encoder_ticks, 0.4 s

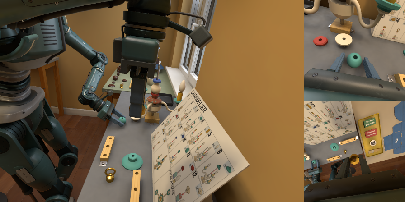R joints 106 85 -87 103 -84 109 -143, 367 -464 345, -1 0 -100, -32 -95 0, 29. L joints 52 17 -115 104 -15 -79 -74, 399 -11 20, 81 -20 -55, -24 -97 -1, 56. Torso joints 466. Base. Camera 307 -727 483, 29 86 -42, 96 -26 12
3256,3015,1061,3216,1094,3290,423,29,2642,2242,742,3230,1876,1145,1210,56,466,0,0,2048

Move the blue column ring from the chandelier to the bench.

3256,3015,1061,3217,1094,3290,423,0,2710,2262,774,3354,1948,1074,1162,56,467,0,0,2048
